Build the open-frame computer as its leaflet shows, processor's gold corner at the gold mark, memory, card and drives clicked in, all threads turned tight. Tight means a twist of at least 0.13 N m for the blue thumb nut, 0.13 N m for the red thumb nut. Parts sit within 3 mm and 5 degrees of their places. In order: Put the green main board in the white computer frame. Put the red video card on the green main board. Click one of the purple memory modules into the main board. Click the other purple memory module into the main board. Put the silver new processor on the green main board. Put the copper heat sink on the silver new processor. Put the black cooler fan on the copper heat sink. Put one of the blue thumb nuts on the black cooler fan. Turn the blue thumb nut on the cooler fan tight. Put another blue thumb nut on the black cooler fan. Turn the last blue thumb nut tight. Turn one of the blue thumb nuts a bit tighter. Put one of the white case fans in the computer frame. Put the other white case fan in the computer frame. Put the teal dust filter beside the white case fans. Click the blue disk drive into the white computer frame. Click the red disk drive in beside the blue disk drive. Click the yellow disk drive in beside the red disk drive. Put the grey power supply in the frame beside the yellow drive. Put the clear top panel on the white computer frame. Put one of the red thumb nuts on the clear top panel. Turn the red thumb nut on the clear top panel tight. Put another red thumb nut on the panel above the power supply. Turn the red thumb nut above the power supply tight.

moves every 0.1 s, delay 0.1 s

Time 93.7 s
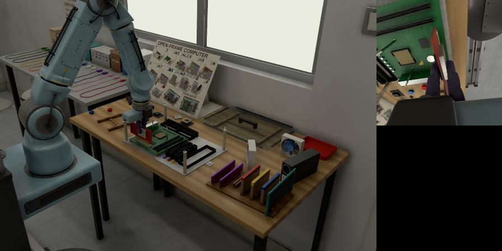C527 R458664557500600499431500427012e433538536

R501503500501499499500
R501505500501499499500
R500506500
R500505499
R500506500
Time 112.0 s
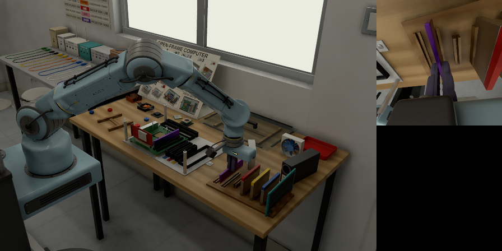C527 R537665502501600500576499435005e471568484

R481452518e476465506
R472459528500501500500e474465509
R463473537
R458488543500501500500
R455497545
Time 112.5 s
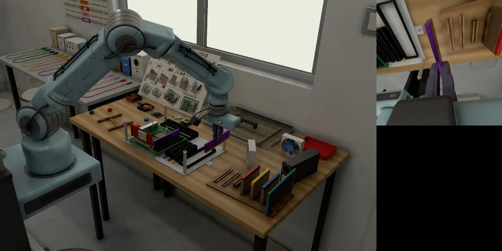C527 R521647518501600500575499434005e458550491

R455499544500501500500
R455500544501502500500
R456502544
R457506544500501501500e489490524
R458513543500501500500e494495525
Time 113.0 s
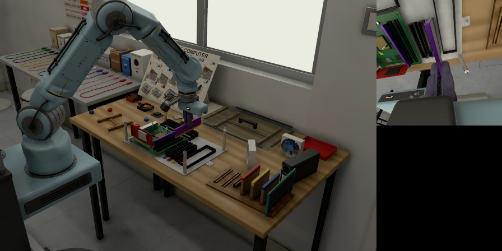C527 R496648542501600500573499432005e448541505

R464527536500501500500
R472539528
R484541517
R492534507
R498521501
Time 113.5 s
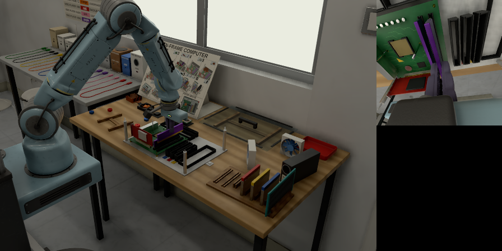C527 R483666555501600500573499431005e454547518

R500511500
hold
hold
hold
R500501500
R501504500
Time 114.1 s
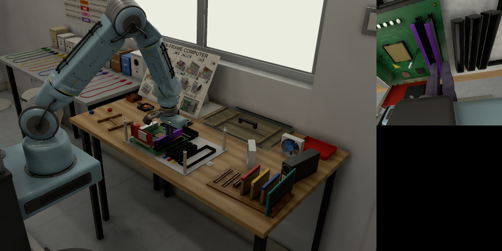C527 R483669555501600500573499432005e455549520

R501505500
R500505500
R500505500
R500506500
R500506500
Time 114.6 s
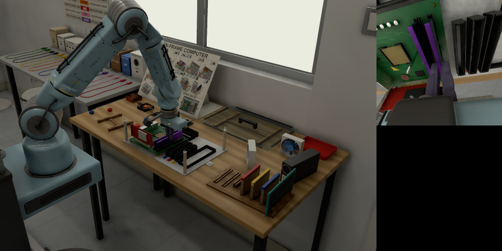C527 R483671555501600500573499431005e457550521

R500509500
R500511500
R500514500
R500516500
R501501501500500500500
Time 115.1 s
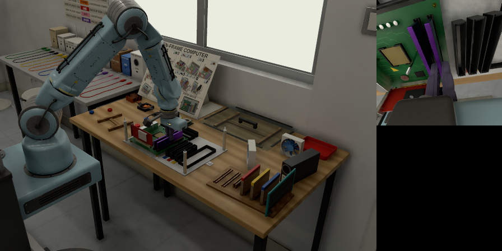C527 R483671555502600500573498431005e457550522

R501501500500500501500
R500501500
hold
hold
R500501500
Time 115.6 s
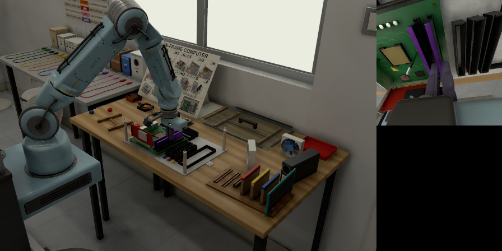C527 R484671555501600500573499431005e456550521

hold
R500503500
R500505500
R500508500
R500510500
R500513500
R500515500
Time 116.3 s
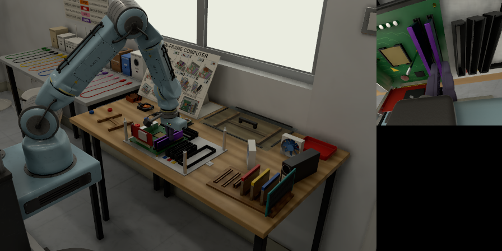C527 R484671555502600500573498431005e456550522

R500518500
R500520500
R500521499
hold
hold
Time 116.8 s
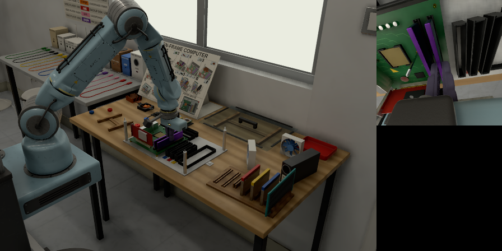C527 R484672555502600501573499431005e457551522

hold
R499514499
R499510499
R499506499
R499503499
R499502499
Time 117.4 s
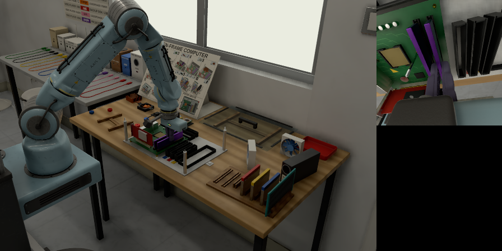C527 R484672555502600501573499431005e457551522

hold
hold
R500500500500500500500
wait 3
R500500500500500500510
R500500500500500500506
hold
